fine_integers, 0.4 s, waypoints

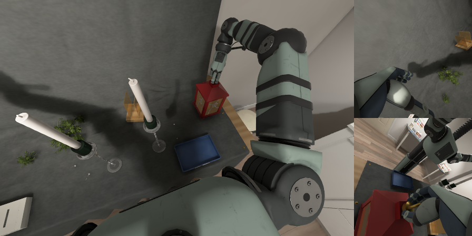R 510 -361 238, -1 0 -100, -72 70 0, 19, tips 14 24 104, 20 56 105, 5 57 105, -9 36 47. L 419 552 520, 0 0 -100, -98 19 0, 81, tips 13 10 103, 18 -89 104, 3 -90 105, -11 -90 102. Base. Head -20 59. Camera 119 -23 686, 48 -18 -86, -34 -94 0
50962,-36141,23756,12228,-28854,0,1945,1396,2419,10383,1993,5551,10487,488,5698,10509,-907,3589,4696,41898,55174,51979,19943,-24244,-24,8060,1260,1032,10331,1774,-8901,10426,336,-8950,10526,-1055,-9013,10209,0,0,0,-3476,10301

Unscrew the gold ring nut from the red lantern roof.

51011,-35888,23897,14083,-27982,3,487,1097,3713,9985,1932,4991,10400,488,4894,10209,-910,3592,4688,41882,55243,51966,19934,-24244,5,8060,1259,1027,10332,1776,-8897,10428,336,-8946,10526,-1057,-9014,10208,-9,-5,1,-3474,10299
